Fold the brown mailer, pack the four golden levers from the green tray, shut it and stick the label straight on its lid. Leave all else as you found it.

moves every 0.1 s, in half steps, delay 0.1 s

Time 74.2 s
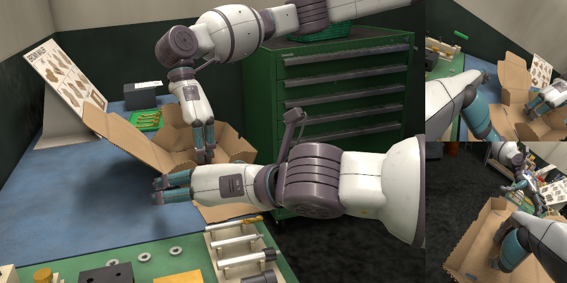C522 R485592463496599515522515404038t521529654i530587654m506587654e566528542 L491588411489549587599501512119t523544630i530340630m506340631e631560330

L468540554501518498500
L473522552500512500500
Ri501518502 L482512549500506500500
L491506544
L505504535500496500500
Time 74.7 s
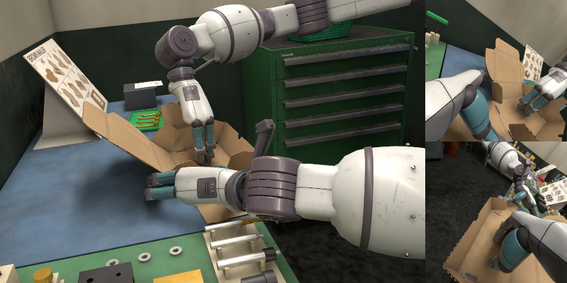C522 R484592463497599515522515404038t521529654i530588654m506587654e566527542 L485594424500548588600500500119t521544630i530340630m506340631e621568343

L521502528500492500500e519486475
L530502523500488500500
L529502520498486499500
L520506521498482499500
L508504523500480500500i500501501
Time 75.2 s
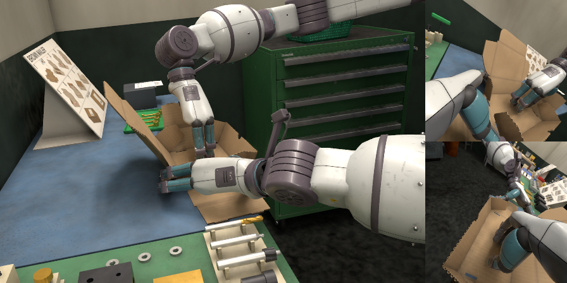C522 R484592463497599515522515404038t521529654i530588654m506587654e566528542 L491593431491549587600500510119t521544630i530340630m506340631e624565337

L504504523500478500500e512510498
L500504522500478500500e519546518
L496506516501482498500
Lt502500500
Lt504500501
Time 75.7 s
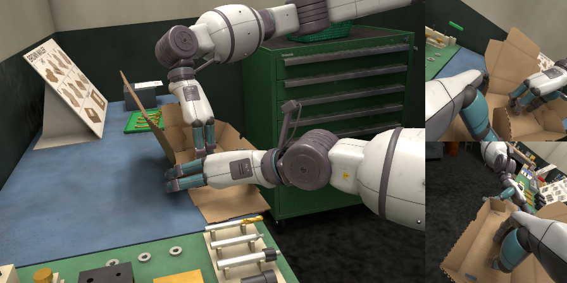C522 R485592462496599515522516404038t521529654i530586654m506587654e566528542 L492593435477548585597500526119t518545629i530340631m506340631e628568337

L493506508500496500500t505500501
Lt506500501
hold
Ri500520503 L493506506t504496503m500503504
L496506505t504493507m500507507
L498506506t503489510m500510509
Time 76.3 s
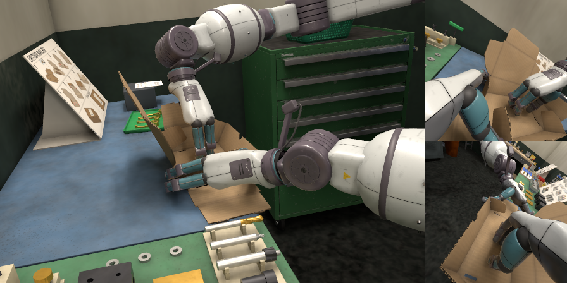C522 R485592462497599515522516404038t521529654i530586655m506587654e566527542 L493593435477548585597500526119t518545630i530340631m506341633e628568337

L500506504t503494506i500502501m500499498
Ri501520501 L500508504t504498500i500503502m500496495
L499508504t504495502i500508506m500500499
Lt503494503i500507506
Ri501520501 L494504504500496500500t503493505i500507506
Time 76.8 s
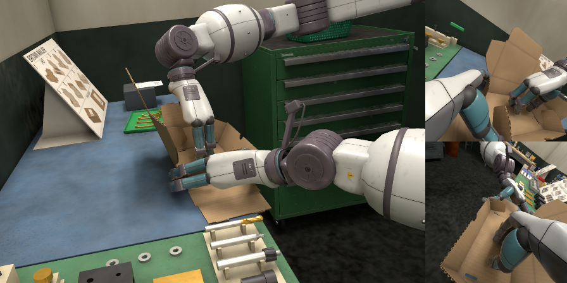C522 R485592463497599515523515404038t521529654i530587655m506587654e566527542 L494593434477548585597500526119t519540633i530344633m506345635e630568336

L490502504t503494504
Ri501521501 L488502504t503494504i500504503m500501501
L487502506t503494504i500504502
L487502506t503496503i500502501
Ri500521501 L487502506t503498502i501500501
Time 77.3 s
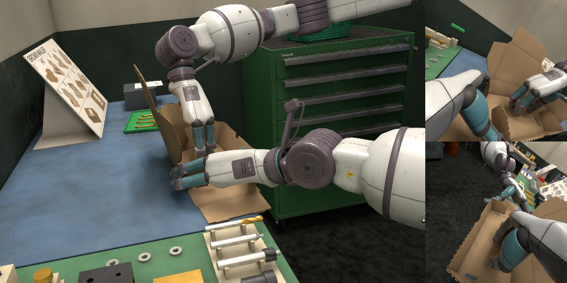C522 R485592463497599515523516404038t521529654i530587654m506587654e566528542 L493592434476548585596500527119t519536636i529350638m506348638e630568336

Li501499500
hold
hold
R504490491504504501500 L494506504
R507450481504506501500 Lt504498501
R504408484i501508501e494448510 L497504503m500500501
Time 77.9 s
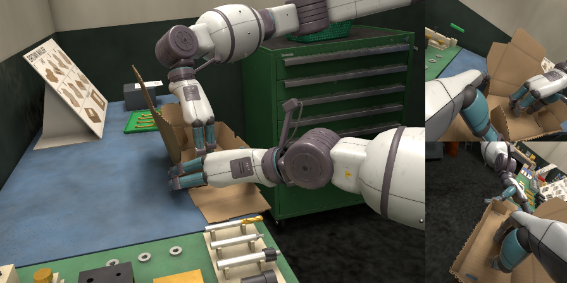C522 R485591462497599516522516404043t521529654i530597655m506587654e566527543 L492592434477548585596500526119t519536637i530349638m506348638e629568336

R502380494i500486500e493434508 Lt500499501
R502370501500502500500i500482499e494434504 Lt500499501
R498382510i499484499e498442506 Lt500499501i500501501m500501500
R482420549498498499500i500493499e502460522 Lt500498501i500502501m500501500
R470464591494496498500e506486539 Lt500498502m500502501
